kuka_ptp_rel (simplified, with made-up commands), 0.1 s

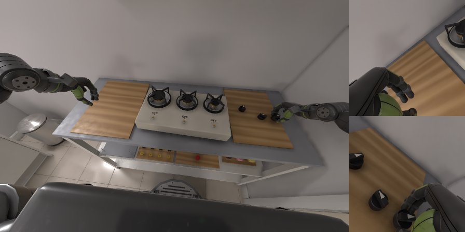R joints 79 78 -98 83 84 -32 10, 515 -501 37, 4 1 -100, 100 0 4, 28, tips 15 26 124, 24 69 125, 6 68 125, -10 41 59, -21 40 54. L joints 88 94 -78 126 75 -67 36, 399 383 195, 0 0 -100, -100 -1 0, 16, tips 15 -31 125, 23 -62 126, 6 -62 125, -10 -40 66, -21 -39 59. Torso joints 435. Base. Camera 95 7 545, 59 6 -80, 10 -99 0

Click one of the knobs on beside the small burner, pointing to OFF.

R: PTP_REL {A1 1.65, A2 1.01, A3 1.58, A4 2.25, A5 0.17, A6 -3.17, A7 -0.72}
R: GRIP(12.5)
L: GRIP(15.6)
